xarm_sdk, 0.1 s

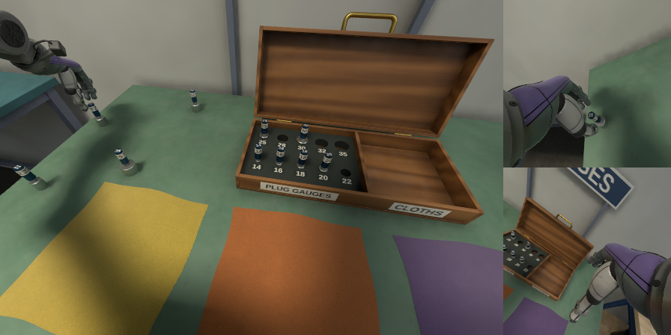R 390 -352 403, 0 0 -100, 100 0 0, 96, tips 15 -12 123, 21 106 124, 4 106 125, -13 107 122. L 622 537 84, 0 0 -100, -94 -35 0, 42, tips 15 -18 125, 21 -75 126, 4 -75 126, -13 -76 122. Base. Head 9 49. Camera 184 12 385, 65 10 -75, 15 -99 0
right.set_servo_cartesian([390.2, -351.7, 402.8, -179.9, 0.0, 90.0])
right.set_gripper_position(850)
right.move_thumb(14.9, -12.0, 123.1)
right.move_index(21.1, 105.6, 124.2)
right.move_middle(3.9, 106.3, 125.3)
right.move_ring(-12.6, 106.7, 121.6)
left.set_servo_cartesian([622.5, 536.9, 83.7, 179.9, 0.1, -69.5])
left.set_gripper_position(372)
left.move_thumb(14.8, -18.3, 124.5)
left.move_index(21.1, -75.4, 125.7)
left.move_middle(3.9, -75.2, 125.7)
left.move_ring(-12.8, -75.7, 121.9)
base.move(0.0, 0.0, 0.0)
head.move(8.7, 48.7)

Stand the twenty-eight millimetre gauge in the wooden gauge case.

left.set_servo_cartesian([623.5, 537.0, 68.7, 179.9, 0.1, -69.6])
left.set_gripper_position(373)
left.move_thumb(14.9, -18.3, 124.5)
left.move_index(21.1, -75.3, 125.8)
left.move_middle(3.9, -75.4, 125.8)
